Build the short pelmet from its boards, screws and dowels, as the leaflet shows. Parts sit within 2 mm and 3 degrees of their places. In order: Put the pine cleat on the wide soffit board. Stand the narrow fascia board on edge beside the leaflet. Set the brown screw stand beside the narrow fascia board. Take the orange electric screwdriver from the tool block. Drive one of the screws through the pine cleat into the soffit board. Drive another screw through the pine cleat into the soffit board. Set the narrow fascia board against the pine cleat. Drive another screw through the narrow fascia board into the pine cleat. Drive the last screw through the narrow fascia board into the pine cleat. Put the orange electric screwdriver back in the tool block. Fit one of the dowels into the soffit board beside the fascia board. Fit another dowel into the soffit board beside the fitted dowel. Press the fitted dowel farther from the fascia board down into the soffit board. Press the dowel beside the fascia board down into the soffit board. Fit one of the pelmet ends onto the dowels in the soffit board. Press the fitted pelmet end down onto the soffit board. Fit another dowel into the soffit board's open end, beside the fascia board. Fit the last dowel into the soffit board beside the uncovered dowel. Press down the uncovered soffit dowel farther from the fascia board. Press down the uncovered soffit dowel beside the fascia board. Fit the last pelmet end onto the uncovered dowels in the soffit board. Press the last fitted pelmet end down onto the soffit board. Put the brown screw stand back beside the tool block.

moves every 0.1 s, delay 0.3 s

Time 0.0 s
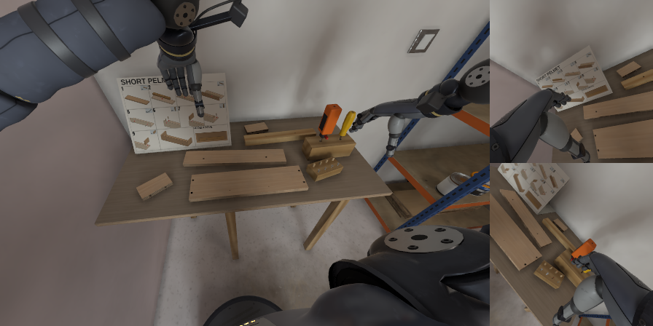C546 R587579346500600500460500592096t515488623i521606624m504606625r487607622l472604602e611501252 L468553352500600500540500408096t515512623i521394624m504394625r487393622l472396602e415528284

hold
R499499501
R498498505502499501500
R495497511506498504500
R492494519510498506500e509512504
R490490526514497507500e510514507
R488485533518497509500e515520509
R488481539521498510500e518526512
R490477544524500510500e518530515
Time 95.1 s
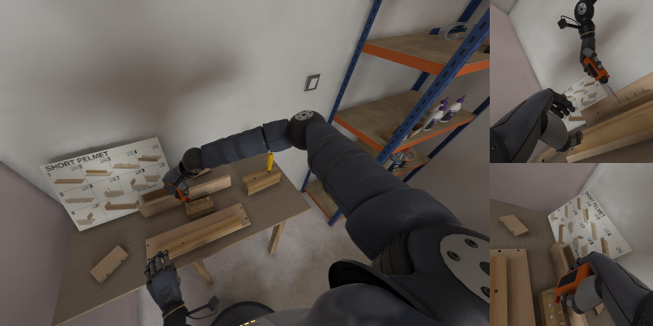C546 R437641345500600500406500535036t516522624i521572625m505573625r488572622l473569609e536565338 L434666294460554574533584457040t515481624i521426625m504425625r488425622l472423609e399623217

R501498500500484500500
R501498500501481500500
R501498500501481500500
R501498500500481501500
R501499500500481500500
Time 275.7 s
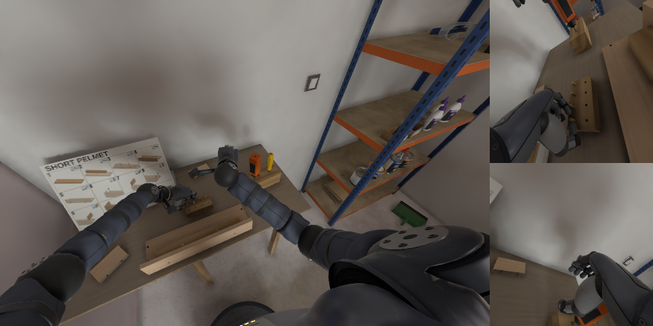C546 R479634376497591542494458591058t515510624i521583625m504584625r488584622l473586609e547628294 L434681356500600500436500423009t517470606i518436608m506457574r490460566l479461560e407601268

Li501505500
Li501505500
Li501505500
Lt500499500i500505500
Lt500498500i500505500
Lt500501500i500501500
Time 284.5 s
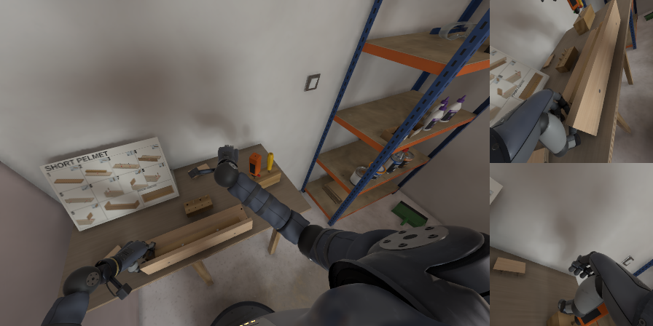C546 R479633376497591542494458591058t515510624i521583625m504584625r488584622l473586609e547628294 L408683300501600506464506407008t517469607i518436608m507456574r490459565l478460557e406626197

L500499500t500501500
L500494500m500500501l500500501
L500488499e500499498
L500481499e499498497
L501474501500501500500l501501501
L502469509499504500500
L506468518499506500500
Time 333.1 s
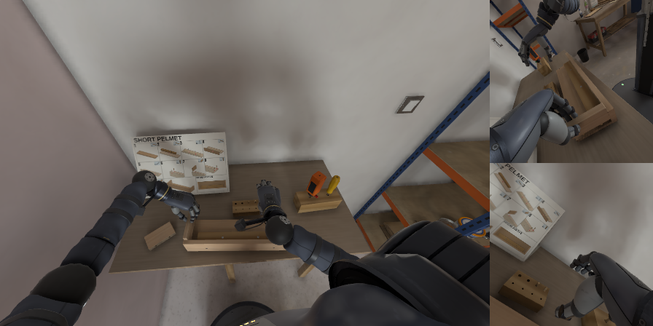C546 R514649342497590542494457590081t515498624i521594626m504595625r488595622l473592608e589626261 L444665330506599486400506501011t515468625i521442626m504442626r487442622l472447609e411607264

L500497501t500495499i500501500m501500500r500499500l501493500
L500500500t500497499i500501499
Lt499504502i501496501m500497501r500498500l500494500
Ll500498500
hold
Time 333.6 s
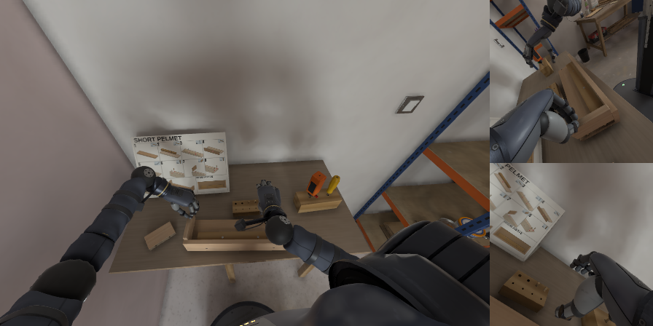C546 R514649342497590542494457590081t515498624i521594626m504595625r488595622l473592608e589626261 L444661332506599486400506500000t516460622i520447624m505445625r487443621l473442609e411606266

L500501500
L500502500
hold
hold
hold
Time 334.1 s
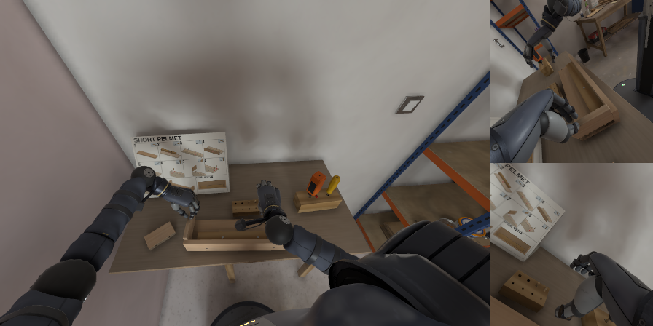C546 R514649342497590543494457590081t515498624i521594626m504595625r488595622l473592608e589626261 L444661332506599486400506500006t515464624i521443625m504443625r487442621l472440609e411606266

L500499500
L500494500
L500488500
L500485500
L500486500
hold
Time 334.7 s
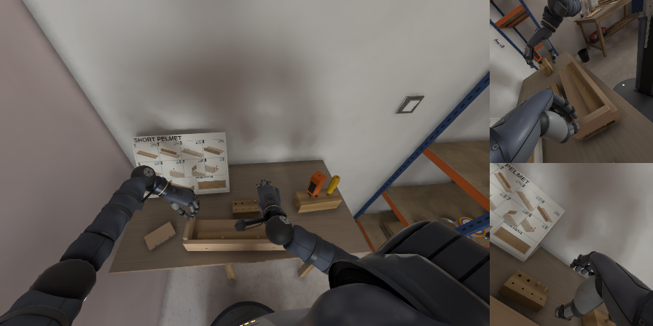C546 R514649342497590542494457590081t515498624i521594626m504595625r488595622l473592608e589626261 L444659332506599486400506500006t515464624i521443625m504443625r487442621l472440609e410605266

L500498499
hold
L500500500
Li500499500
Lt514495500i500491502m499494502r500499501
Lt537480491i503455499m499469506r499485504l498495501
Lt547463477i504436489m499439500r497460503l494482501
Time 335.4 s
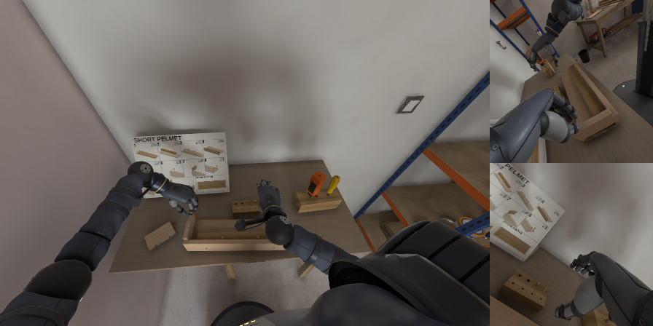C546 R514649342497590543494457590081t515498624i521594626m504595625r488595622l473592608e589626261 L444655332506599486400506500006t515464624i521443625m504443625r487442621l472440609e409605266

Lt536451462i505428470m500419480r495428486l488457491
Lt507448456i503454472m501440477r496431474l487449481
Lt494466470i501477481r498454474l493461480
Lt492485487i500496497m501489491r500488491l498483489
Lt499502503i497507507m500502501r501500500l500494495
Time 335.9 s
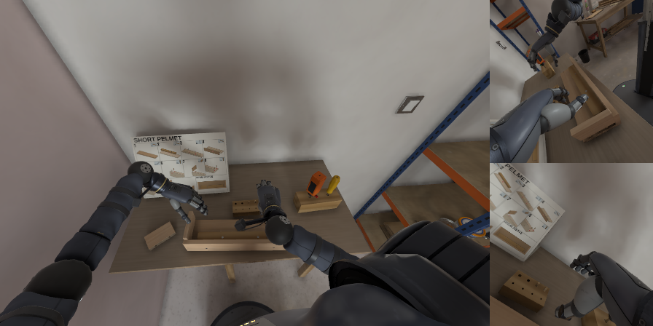C546 R514649342497590543494457590081t515498624i521594626m504595625r488595622l473592608e589626261 L444655332506599486400506500036t569414588i526364605m504361615r483374614l461401604e409605266

Lt497514510i491537525m499543518r501522514l500507504
Lt488528513i490569527m500590502r504570513l506538513
Lt475540508i494582516m502594465r506594479l516571495
Lt468543496i499557503m503559451r506575453l517568466
Li502532495m502519466r503532451l506541459
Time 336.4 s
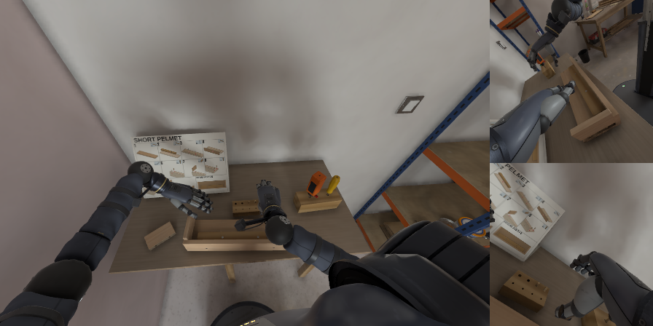C546 R514649342497590543494457590081t515498624i521594626m504595625r488595622l473592608e589626261 L444655332506599486400506500002t556411586i518392622m503397626r484386617l460394598e409605266

Lt486517494i501509498l505511474
Lt494505498i501506498m500501495l504500493
Lt496503498i500504499r500500497l502499495
L499502498502497501500t498502499i500502500
L499504495503493502500i500501500
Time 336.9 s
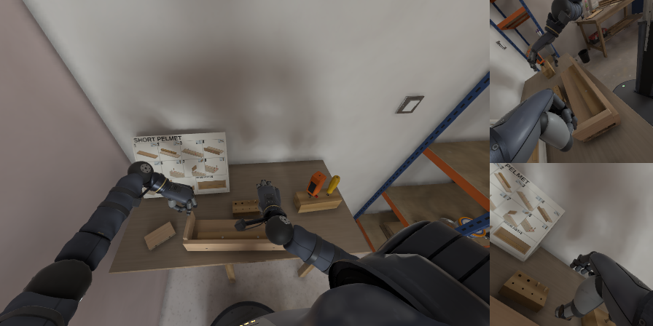C546 R514649342497590543494457590081t515498624i521594626m504595625r488595622l473592608e589626261 L444655332506599486400506500000t523454582i517451625m506457577r490460568l477462564e409605266

L499506490505489503500i500499500
L498506488506487504500
L498507488506487504500
L499507490506489503500
L500509494504493502500
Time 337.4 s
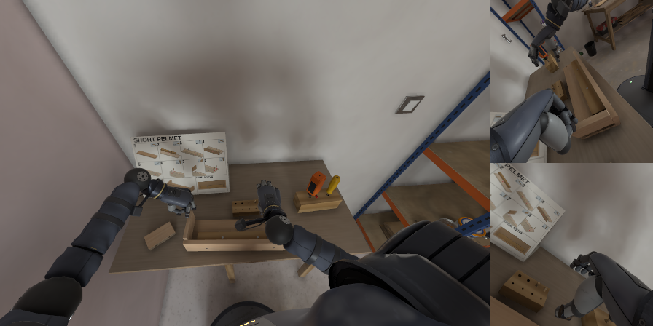C546 R514649342497590542494457590081t515498624i521594626m504595625r488595622l473592608e589626261 L444658329503600493401502486000t521456581i518454624m506457575r490460566l478461560e404611256

L500512497502496501500i500498501
L500512499
L500509500
L500510500i499498501
L499513499i499497501
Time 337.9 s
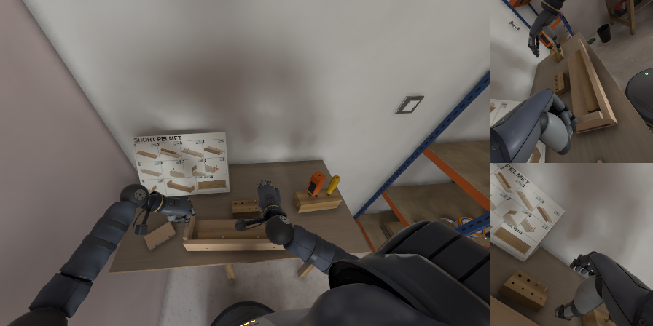C546 R514649342497590543494457590081t515498624i521594626m504595625r488595622l473592608e589626261 L443663326500600500404500473000t521456581i518454624m506457575r490460566l478461560e402615247

L498516498i499495502
L497517499
L497519499
L497521499
L496522499i498492503
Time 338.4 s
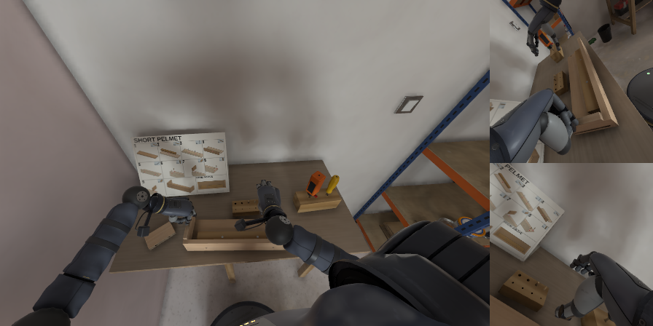C546 R514649342497590543494457590081t515498624i521594626m504595625r488595622l473592608e588626262 L444665328500600501404501473000t521456580i518458623m506457575r490460566l478461560e402616248

L495525498
Li498490504
L493522498i497487505
Li497485505
Li497484505
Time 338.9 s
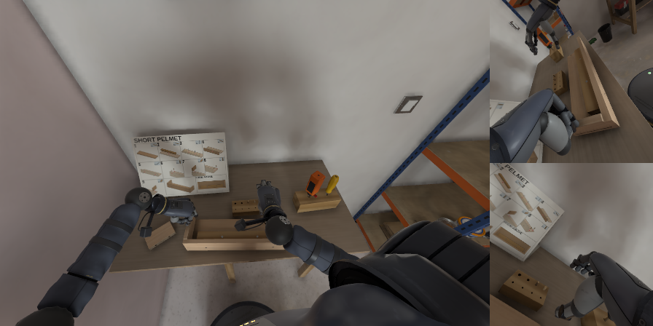C546 R514649343497590543494457590081t515498624i521594626m504595625r488595622l473592608e588626263 L444667328500600501404501474000t521457580i519461621m506457575r490460566l478461560e403616249

Li496480506
Li496478507
L492521497i495477508
L492522497i495476508
L493524497i495475507
L494525498i495477506
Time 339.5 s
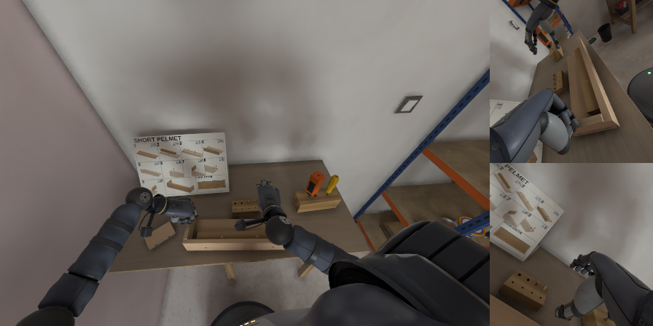C546 R514649343497590543494457590081t515498624i521594626m504595625r488595622l473592608e588626263 L444667328500600501404501474000t522456581i519460620m506457575r490460566l478461560e403616249

Li496478506
hold
Li496479505
hold
Li496478505
